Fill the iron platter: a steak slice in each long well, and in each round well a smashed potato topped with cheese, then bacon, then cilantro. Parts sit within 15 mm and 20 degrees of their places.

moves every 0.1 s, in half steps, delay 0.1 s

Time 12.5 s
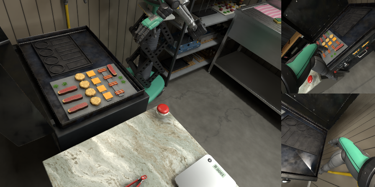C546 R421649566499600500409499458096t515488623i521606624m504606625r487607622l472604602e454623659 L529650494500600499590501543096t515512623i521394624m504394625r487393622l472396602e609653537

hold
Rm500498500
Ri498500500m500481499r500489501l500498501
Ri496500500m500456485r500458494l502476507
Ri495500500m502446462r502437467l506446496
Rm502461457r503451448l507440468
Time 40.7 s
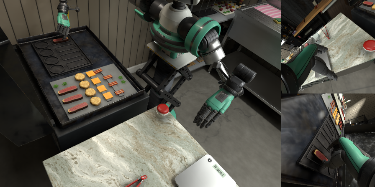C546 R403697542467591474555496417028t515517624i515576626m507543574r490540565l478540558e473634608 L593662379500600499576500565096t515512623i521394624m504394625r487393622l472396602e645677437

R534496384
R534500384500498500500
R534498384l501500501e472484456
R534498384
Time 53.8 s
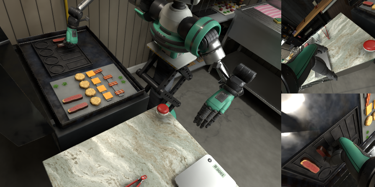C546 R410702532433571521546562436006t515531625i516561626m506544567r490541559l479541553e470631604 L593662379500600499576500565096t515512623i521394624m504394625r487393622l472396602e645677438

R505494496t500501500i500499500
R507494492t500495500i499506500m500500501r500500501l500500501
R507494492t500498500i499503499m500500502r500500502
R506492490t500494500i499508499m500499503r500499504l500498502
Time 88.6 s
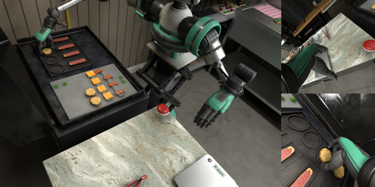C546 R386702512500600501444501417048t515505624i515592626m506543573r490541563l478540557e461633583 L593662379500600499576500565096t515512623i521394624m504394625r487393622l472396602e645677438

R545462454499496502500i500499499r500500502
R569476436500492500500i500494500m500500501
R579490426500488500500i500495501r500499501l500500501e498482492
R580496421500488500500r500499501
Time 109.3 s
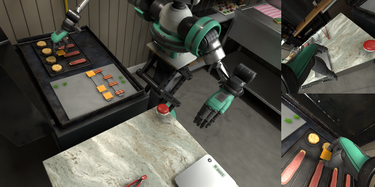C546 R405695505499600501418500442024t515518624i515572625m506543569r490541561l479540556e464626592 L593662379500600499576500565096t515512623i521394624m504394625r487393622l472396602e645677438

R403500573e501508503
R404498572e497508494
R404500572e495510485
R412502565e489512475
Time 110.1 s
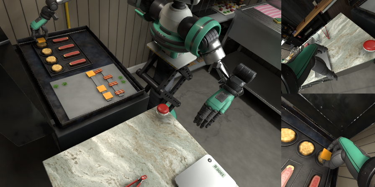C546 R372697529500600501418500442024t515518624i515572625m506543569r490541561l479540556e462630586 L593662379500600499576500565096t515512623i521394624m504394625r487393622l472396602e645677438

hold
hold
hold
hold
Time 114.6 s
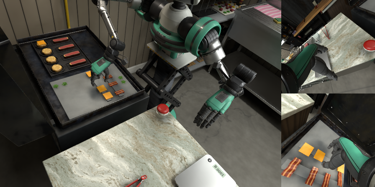C546 R476697445499600500418499443035t514512624i515582625m506543574r490540566l479539559e465621535 L593662379500600499576500565096t515512623i521394624m504394625r487393622l472396602e645677438

R508504493
hold
hold
hold
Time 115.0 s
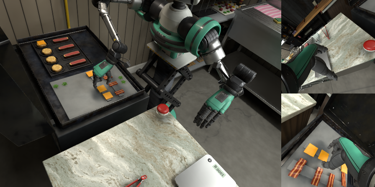C546 R477698445499600500418499443035t514512624i515582625m506543574r490540566l479539559e466622533 L593662379500600499576500565096t515512623i521394624m504394625r487393622l472396602e645677438

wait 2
R499510502500502500500e502498497
R499522502
R499526502
R499526502t500503500i500497500
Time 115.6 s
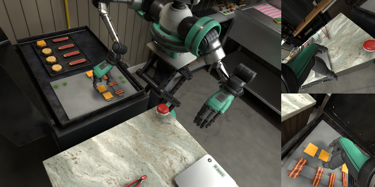C546 R477701445499600500418499443035t514512624i515582625m506543574r490540566l479539559e466623532 L593662379500600499576500565096t515512623i521394624m504394625r487393622l472396602e645677438

R497518501t500505500i500495500
R499512502i500495500
Rt500504500i500495500
Rt500504500i500495500
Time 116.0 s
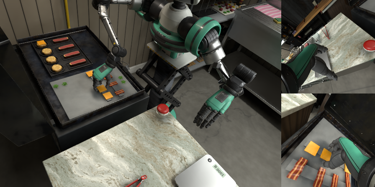C546 R476704445499600500418499443029t515517624i515577625m506543574r490540566l479539559e466624532 L593662379500600499576500565096t515512623i521394624m504394625r487393622l472396602e645677438

Rt500504500i500495500
Rt500504500i500495500
Rt500502499i500497499
Rt501504499i501496499m500500498r500500498l500500498
Rt501506499i501494499m500500497r500500497
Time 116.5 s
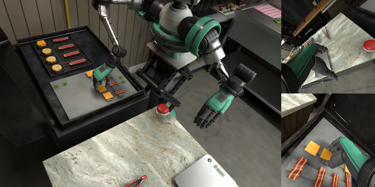C546 R476704445499600500418499443024t515519624i515573625m506543574r490540566l479539559e466624532 L593662379500600499576500565096t515512623i521394624m504394625r487393622l472396602e645677438

R496486502m500500497r500500497l500500497
R489464507m500500497r500501497
R469454522e489474535
R440464544e480476563
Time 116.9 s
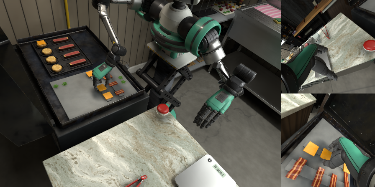C546 R475700446499600500418499443024t515519624i515573625m506543570r490541562l479539556e465622536 L593662379500600500576500565096t515512623i521394624m504394625r487393622l472396602e645677438

R416480563e477484581
R406490571m500500499l500501499e477496593
R406498571e483500587
R406502571e488504585
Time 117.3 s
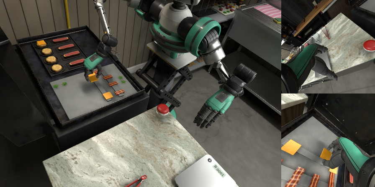C546 R459696458499600500418499443024t515519624i515573625m506543569r490541561l478540555e460620553 L593662379500600499576500565096t515512623i521394624m504394625r487393622l472396602e645677438

R408498567e493506581
R407500569e497510579
R406500568e501510572
R405500570e503510566
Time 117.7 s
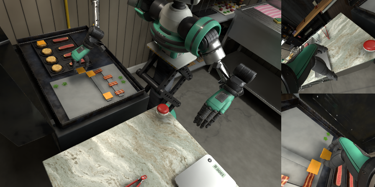C546 R440696472499600500418500443024t515519624i515573625m506543568r490541561l478540555e459621569 L593662379500600500576500565096t515512623i521394624m504394625r487393622l472396602e645677438

R405498570500498500500e505510563
R407498569e507510557
R407498569e507510548
R407498569e508510539
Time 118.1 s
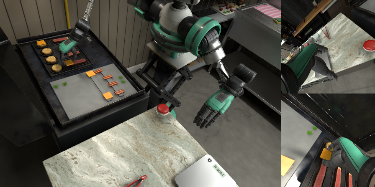C546 R421696486500600500418500442024t515519624i515572625m506543568r490541561l478540555e461623580 L593662379500600500576500565096t515512623i521394624m504394625r487393622l472396602e645677438

R407498569e505508531
R407498569e504508521
R406500568e504508516
R406500568e502508508
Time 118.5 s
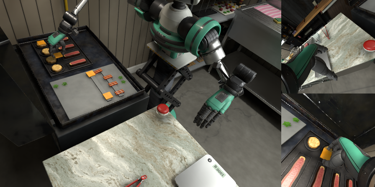C546 R403696500500600501418500442024t515519624i515572625m506543568r490541561l478540555e462625585 L593662379500600499576500565096t515512623i521394624m504394625r487393622l472396602e645677438

R416504563
R431508553
R452510535
R477504517
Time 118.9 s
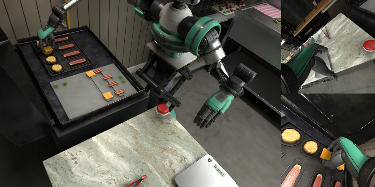C546 R387698511500600501418501442024t515519624i515572625m506543568r490541561l478540555e462627585 L593662379500600499576500565096t515512623i521394624m504394625r487393622l472396602e645677438

hold
hold
hold
hold
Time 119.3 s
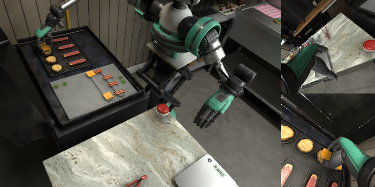C546 R385698513500600501418500442024t515519624i515572625m506543568r490541561l478540555e462628585 L593662379500600499576500565096t515512623i521394624m504394625r487393622l472396602e645677438

hold
hold
R499512497
R499524497t500504500i500496500
R500522500t500501500i500499500
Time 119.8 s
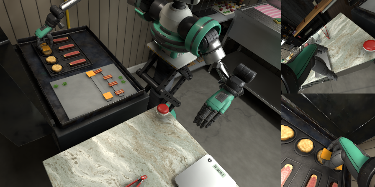C546 R385700512500600501418500442024t515519624i515573625m506543568r490541561l478540555e461628584 L593662379500600499576500565096t515512623i521394624m504394625r487393622l472396602e645677438

R500510500t500499500i500501500
R500502500t500499500
Rt500498500i500502500
Rt500497500i500502500
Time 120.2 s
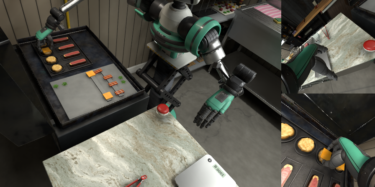C546 R385702512500600501418500442026t515518624i515574626m506543568r490541561l478540555e461629584 L593662379500600499576500565096t515512623i521394624m504394625r487393622l472396602e645677438

Rt500495500i500505500m500500501r500500501l500500501
Ri500505500m500500503r500500502l500500502
Rt500498500m500500504r500499503
R504488498t500498500i500503500m500500504r500499503l500500502
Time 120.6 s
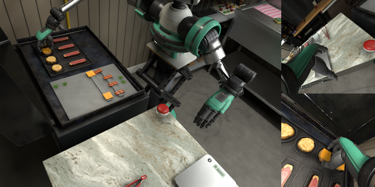C546 R385702512500600501418500442033t515513624i515580626m506543571r490541563l478540557e461629584 L593662379500600499576500565096t515512623i521394624m504394625r487393622l472396602e645677438

R515468490r500500502
R534458473m500500502r500500502
R562470452e503478506
R583486435l501499501e499480495
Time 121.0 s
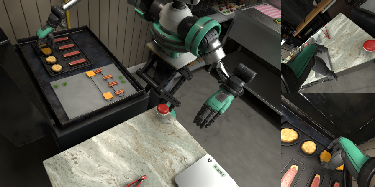C546 R391696507500600500418500443035t515512624i515581626m506543574r490540566l478540558e462626586 L593662379500600499576500565096t515512623i521394624m504394625r487393622l472396602e645677438

R593496426e498484487
R594498425e496488479
R594500427l500500501e494486474
R594500427
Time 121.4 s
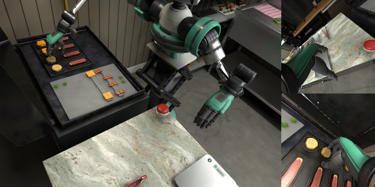C546 R410695492499600501418500443036t515512624i515581626m506543574r490540566l479539559e461623582 L593662379500600499576500565096t515512623i521394624m504394625r487393622l472396602e645677437

R593500426
R594500425
R595502426e493488440
R593500426e495484433
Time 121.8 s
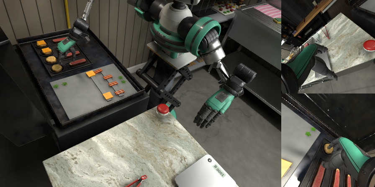C546 R429695478499600500418500443036t515512624i515581626m506543574r490540566l478539560e460621573 L593662379500600499576500565096t515512623i521394624m504394625r487393622l472396602e645677438

R593500426
R593498426
R594500427
R594500429e510492418
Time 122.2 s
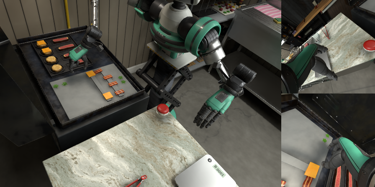C546 R447695463499600500418500443036t515512624i515581626m506543574r490540566l478539560e460620558 L593662379500600499576500565096t515512623i521394624m504394625r487393622l472396602e645677438

R593500426500502500500e515490409
R593500426e521494411
R593500426e526504406
R593498426e532500412
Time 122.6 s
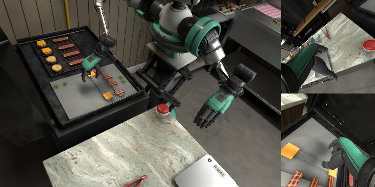C546 R466695448499600500418499443036t515512624i515581626m506543574r490540566l478539560e464619540 L593662379500600499576500565096t515512623i521394624m504394625r487393622l472396602e645677437

R594502429e538508409
R584502433e540510417
R570518446e536518433
R547518462e527516453
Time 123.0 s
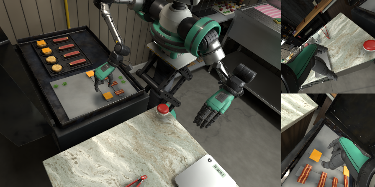C546 R483697435499600501418500443036t515512624i515581626m506543574r490540566l478539560e471621523 L593662379500600500576500565096t515512623i521394624m504394625r487393622l472396602e645677437

R522510482e515504478
Re503504495
hold
hold
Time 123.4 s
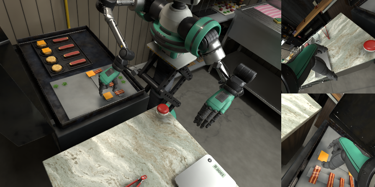C546 R486698432499600500418499443036t515512624i515581626m506543574r490540566l478539560e473622520 L593662379500600499576500565096t515512623i521394624m504394625r487393622l472396602e645677437

hold
R500500500
hold
hold
hold
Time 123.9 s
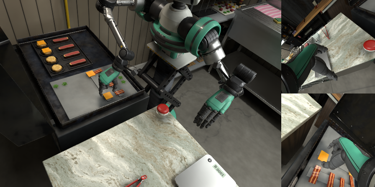C546 R486698432499600500418499443036t515512624i515581626m506543574r490540566l478539560e473622520 L593662379500600499576500565096t515512623i521394624m504394625r487393622l472396602e645677437

R499516502500502500500
R498532503
R499534502
R500522500
hold
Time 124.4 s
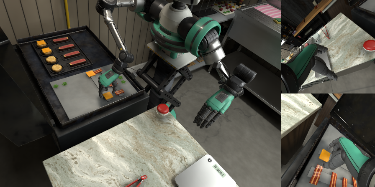C546 R485703433499600500417499444036t515512624i515581626m506543574r490540566l478539560e473625520 L593662379500600499576500565096t515512623i521394624m504394625r487393622l472396602e645677437

hold
hold
Rt500503500i500497500
Rt500505500i500495500
Ri500495500
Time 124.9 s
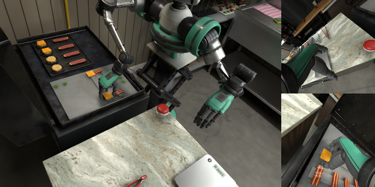C546 R485704433499600500417499444033t515513625i515580626m506543574r490540566l478539560e473625520 L593662379500600499576500565096t515512623i521394624m504394625r487393622l472396602e645677437

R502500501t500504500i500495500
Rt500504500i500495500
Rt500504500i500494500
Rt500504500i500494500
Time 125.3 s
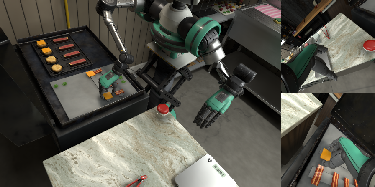C546 R486704433499600500417499444025t515518625i515574626m506543574r490540566l478539560e473625519 L593662379500600499576500565096t515512623i521394624m504394625r487393622l472396602e645677437

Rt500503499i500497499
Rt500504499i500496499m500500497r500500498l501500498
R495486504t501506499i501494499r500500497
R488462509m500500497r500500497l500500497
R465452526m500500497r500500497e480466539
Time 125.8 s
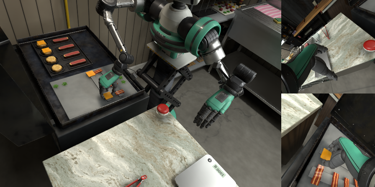C546 R485703433499600500417499444024t515519624i515572625m506543572r490540564l479539558e472624521 L593662379500600500576500565096t515512623i521394624m504394625r487393622l472396602e645677437

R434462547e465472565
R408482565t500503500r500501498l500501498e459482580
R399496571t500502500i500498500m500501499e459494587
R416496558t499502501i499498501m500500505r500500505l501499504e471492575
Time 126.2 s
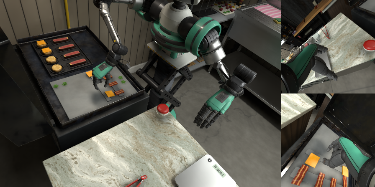C546 R472696443499600500417499444016t516524624i516567625m507543569r490540561l478540555e465620536 L593662379500600500576500565096t515512623i521394624m504394625r487393622l472396602e645677437

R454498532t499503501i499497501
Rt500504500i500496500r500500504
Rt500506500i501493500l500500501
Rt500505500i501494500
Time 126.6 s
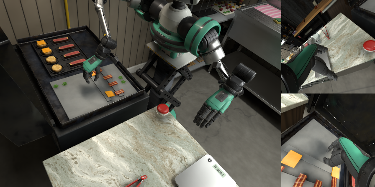C546 R463696449499600500417500444010t515528624i515563626m507543574r490540566l479539560e463619541 L593662379500600499576500565096t515512623i521394624m504394625r487393622l472396602e645677438

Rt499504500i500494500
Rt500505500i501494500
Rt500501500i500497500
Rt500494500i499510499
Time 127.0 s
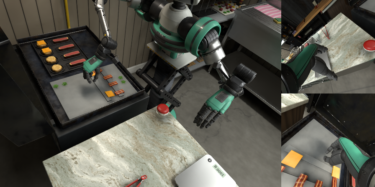C546 R463696449499600500417500444000t515534625i516555626m507543574r490540566l479539560e463619541 L593662379500600499576500565096t515512623i521394624m504394625r487393622l472396602e645677437

Rt500488500i499517500
Rt500484500i499520500
Rt500484500i499518500
hold
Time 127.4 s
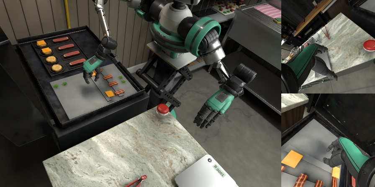C546 R463696449499600500417500444024t515520625i515574626m507543574r490540566l479539560e463619540 L593662379500600499576500565096t515512623i521394624m504394625r487393622l472396602e645677437

hold
hold
hold
hold
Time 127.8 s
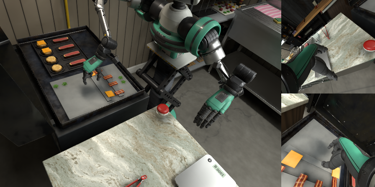C546 R463696449499600500417500444036t515512625i515582626m507543574r490540566l479539560e463619540 L593662379500600499576500565096t515512623i521394624m504394625r487393622l472396602e645677437

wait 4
R502486501499492502500
R504474500501484503500
R509470496501472505500
R516478493501466505500
R519486490501462505500
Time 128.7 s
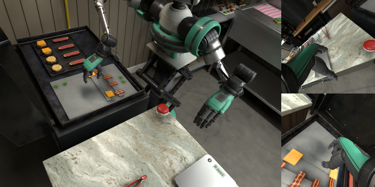C546 R464692448497600501425498433036t515512625i515582626m507543574r490540566l479539560e463617543 L593662379500600499576500565096t515512623i521394624m504394625r487393622l472396602e645677437

R522490490501462505500e500492509
R524492491501462505500e500490507
R524494491500462504500e500492509
R524496491500462504500
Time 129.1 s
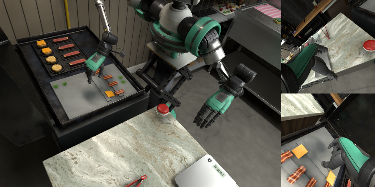C546 R469690446493600501445496416036t515512625i515582626m507543574r490540566l479539560e463616545 L593662379500600499576500565096t515512623i521394624m504394625r487393622l472396602e645677438

R524498491501462505500
R526498492500464507500
R525500489501464505500
R525500489500462504500
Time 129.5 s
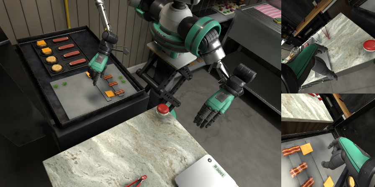C546 R474690444488599499469495405036t515512625i515582626m507543574r490540566l479539560e463616545 L593662379500600499576500565096t515512623i521394624m504394625r487393622l472396602e645677438

R525500489501462505500
R524500491501462505500e502496497
R524500491501462505500e503494495
R524500491500462504500e503494495
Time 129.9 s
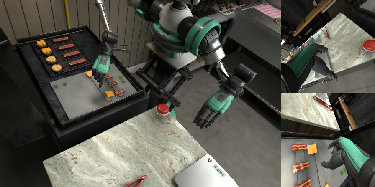C546 R478690442485599497495496400036t515512625i515582626m507543574r490540566l479539560e463615544 L593662379500600499576500565096t515512623i521394624m504394625r487393622l472396602e645677438

R524502491499462506500e502500492
R524502491500462507500e502500492
R523508492501462505500e503504486
R521510491501462505500e501514487
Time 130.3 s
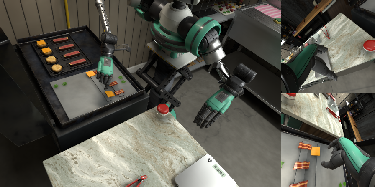C546 R483690440482598493522497402036t515512625i515582626m507543574r490540566l479539560e464615542 L593662379500600499576500565096t515512623i521394624m504394625r487393622l472396602e645677438

R519512490501462505500e499518490
R517516494501462505500
R515520495500464504500
R510532499500472504500
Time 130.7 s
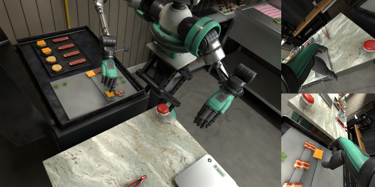C546 R487693438481598489546499411036t515512625i515582626m507543574r490540566l479539560e463620540 L593662379500600499576500565096t515512623i521394624m504394625r487393622l472396602e645677437

R505536499500480504500
R501526498
hold
R500500500
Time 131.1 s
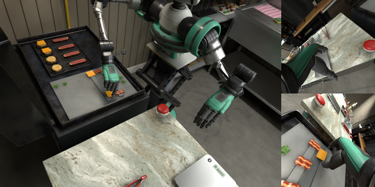C546 R488699437480597487557501418036t515512625i515582626m507543574r490540566l479539560e463624539 L593662379500600499576500565096t515512623i521394624m504394625r487393622l472396602e645677437

hold
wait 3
R500502500
R502506501
R502510501
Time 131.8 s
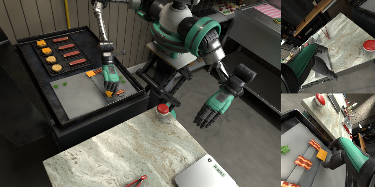C546 R488700437480597487556501417036t515512625i515582626m507543574r490540566l479539560e463625539 L593662379500600499576500565096t515512623i521394624m504394625r487393622l472396602e645677437

R502512501
R500512500500498500500
R502512501
R502512501e502496497
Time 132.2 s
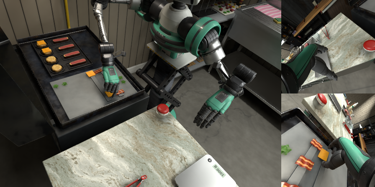C546 R488702437480597487557501418036t515512625i515582626m507543574r490540566l479539560e463626539 L593662379500600499576500565096t515512623i521394624m504394625r487393622l472396602e645677437

R502512501502500501500e503498490
R500512500e502504492
R502512501e501508494
R502510501e501504498
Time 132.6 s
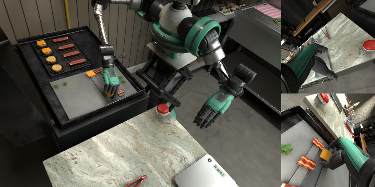C546 R488705437480597488557502418036t515512625i515582626m507543574r490540566l479539560e463626537 L593662379500600499576500565096t515512623i521394624m504394625r487393622l472396602e645677437

R501510503e500502500
R500508500
R500498500i501500500
hold
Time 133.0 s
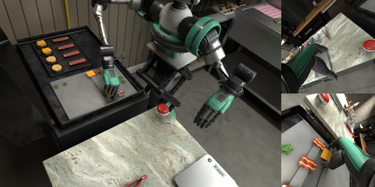C546 R488705438480597487557501418036t515512625i514582625m507543574r490540566l479539560e463626537 L593662379500600499576500565096t515512623i521394624m504394625r487393622l472396602e645677438

hold
hold
hold
hold
R500488500
